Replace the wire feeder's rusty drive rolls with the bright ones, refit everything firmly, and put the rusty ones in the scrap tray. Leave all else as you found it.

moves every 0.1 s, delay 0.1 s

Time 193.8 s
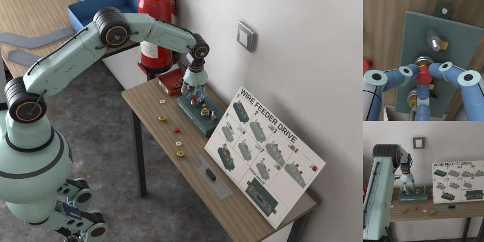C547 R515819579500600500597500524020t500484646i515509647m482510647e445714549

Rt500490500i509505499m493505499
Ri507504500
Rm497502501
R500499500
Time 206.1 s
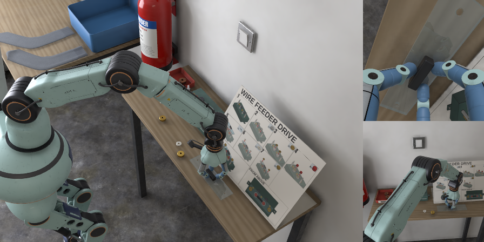C547 R529836496500600500585500553024t500482647i517510647m480511647e457725509

Rt500499500m504498500
Rm504498500
Rt500509495i488493493m511494494
Rt500520490i478487485m521488486
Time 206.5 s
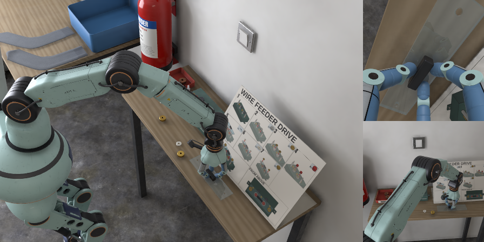C547 R529836496500600500585500553018t500481646i514509646m486509646e457725509

Rt500525486i473484479m526485480
Rt500525486i480484484m520485485
R500496500i481484483m519485484
R500490500i481484484m518485485
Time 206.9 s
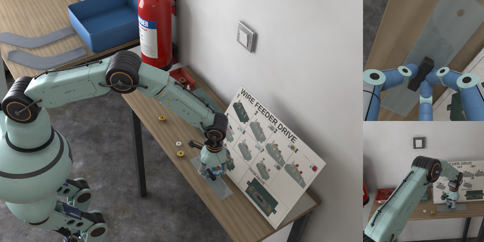C547 R529836496500600500585500553008t500484645i505508642m494508642e457725509

R498482505t500522487i482485485m516486486
R493474515t500521488i484485486m515486487
R487470527t500520489i485486487m514487488
R482471538i486486488m513488489
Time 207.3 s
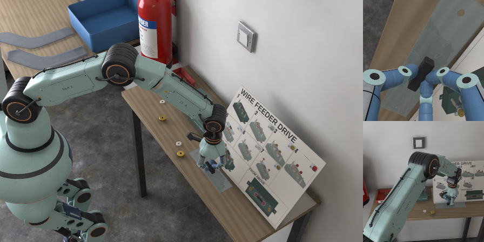C547 R526826502500600500585500553008t500484645i505508642m494508642e453716512

R480475544t500519490i486487489m513488490
R479478546500500500500
R479479546i487487489m512488490
R481479546t500518491i487487490m512488491
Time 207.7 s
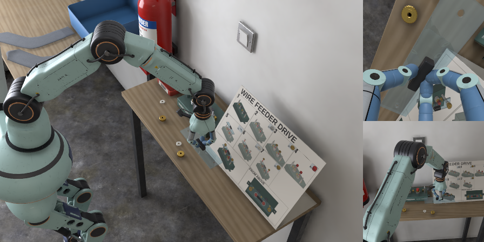C547 R517816522501600500585499553008t500484646i505508642m494508642e444704523

R484480547i488488490m511489491
R489481548
R496481551t500517491i489488491m510490492
R505482550t500516492i490489492m509490493
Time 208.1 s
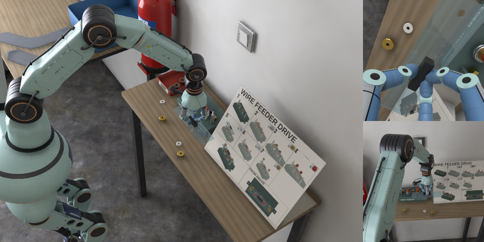C547 R512807543501600500585500552008t500484646i505508642m494508642e438699532

R511485551t500515493i491490493m508491494
R516487551i492490493
R517493547t500514493i492490494
R515501538i493491494m507492495
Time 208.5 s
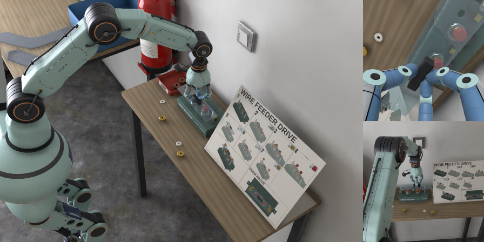C547 R518802564500600500585500553009t500483646i505508642m493508642e442705541

R511509526t500513494i494491495m506492496
R506514513i494492495m505493496
R502513504t500512494i495492496
Ri496493496m504494496
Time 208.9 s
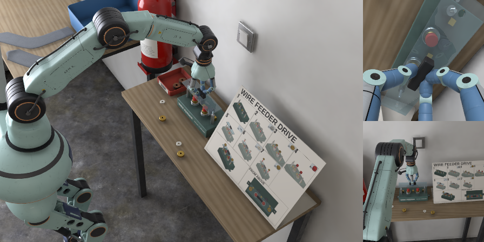C547 R521807572500600500585500553009t500483646i505508643m493508643e445712545

Rt500511495i497493497m503494497
hold
hold
R499502500500499500500i496493497
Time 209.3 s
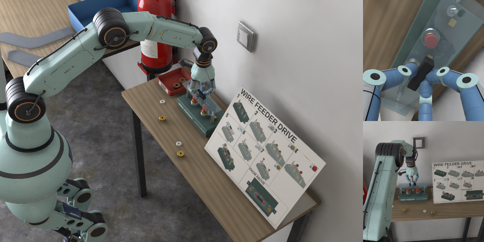C547 R521807572500600500585500553009t500483646i506508643m493508642e445712544

R498503500500498500500
R498504499
R499504499
R500504500t500510495i497494497m502495498
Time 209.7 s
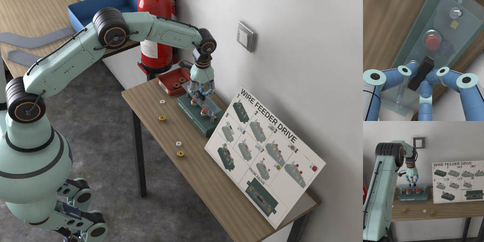C547 R520809571500600500584500554009t500483646i506508643m493508642e445712545

R500503500
R500502500
hold
Rt500511495i496493497m503494498
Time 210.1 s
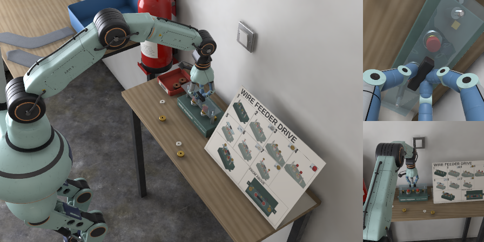C547 R520810572500600500584500554009t500483646i506508643m493508643e445712545

hold
R500500500
R500505500
R500510500t500510495i497494497m502495498
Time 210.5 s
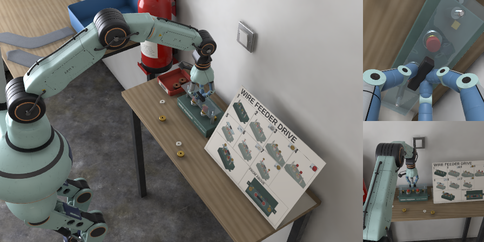C547 R520811571500600500584500554009t500483646i506508643m493508643e446712545

R500510500i498495497
R499507500t500509496i498495498m501496499
R499503500
Rt500510495i496493497m503494497
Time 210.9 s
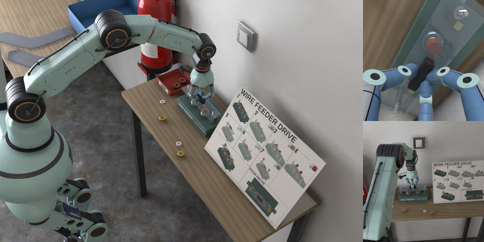C547 R520813572500600500584500554010t500484646i506509643m493509643e446713545

Rt500511495i495493496m504494497
hold
Rt500508496i496495497m503495498
Rt500503499i499498499m501498499
R500502500t500499500i501501500m499501500
Rt500497500i503501500m497502500
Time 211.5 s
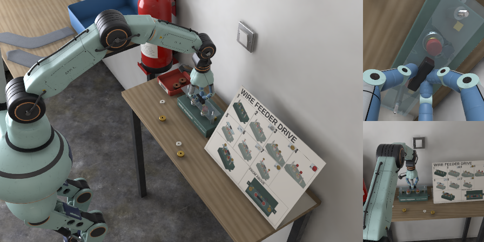C547 R521813572500600500584500554011t500483646i506510643m493509643e446714545

Rt500495500i505502500m495502500
Rt500491500i513504502m488503502
Rt500491500i514503503m489503503
Rt500492500i510502503m491502503
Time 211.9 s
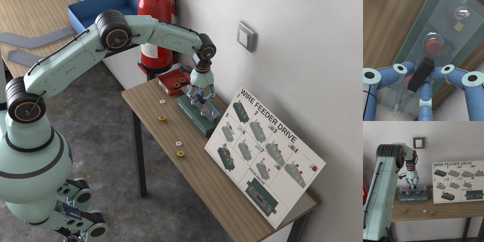C547 R520814572500600500584500554029t500474646i517513644m483512644e446714545

R500499500t500497500i505500502
R500491500t500501500i503500501m497500501
R499483500t500503499i497497499m504497499
R494481497t500513496i485491493m515490493
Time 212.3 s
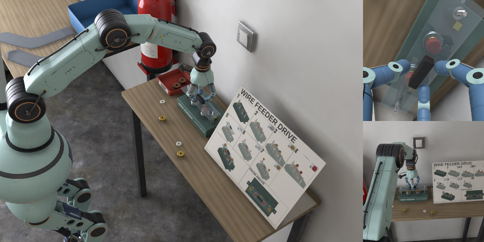C547 R520810572500600500584500554035t500473646i521512646m479512646e445712545

R489483493t500503500i496497499m504497499
R486489491t500498502i505503502m494503502
R486496491
R491500494
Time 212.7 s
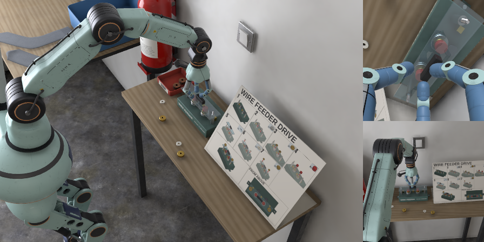C547 R514805568500600500584500554033t500475647i521512646m479512646e441705542

hold
hold
R500500500
Ri501501500
Rt500492503i508504503m493504503
